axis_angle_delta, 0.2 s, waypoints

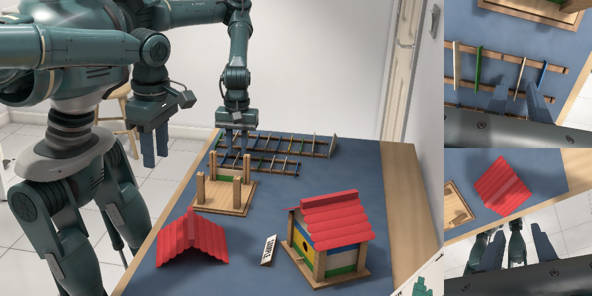R 356 -211 1079, 0 0 -100, 0 -100 0, 40. L 353 218 894, 1 0 -100, -99 -16 -1, 27. Base. Camera 813 -945 1513, -36 82 -44, 92 39 -1

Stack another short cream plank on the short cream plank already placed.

right position: 0.0 0.0 0.0
left position: -0.3 0.1 -1.5; rotation: -0.07 0.13 0.99 0.1; gripper: 2.0
base: 0.0 0.0 0.0
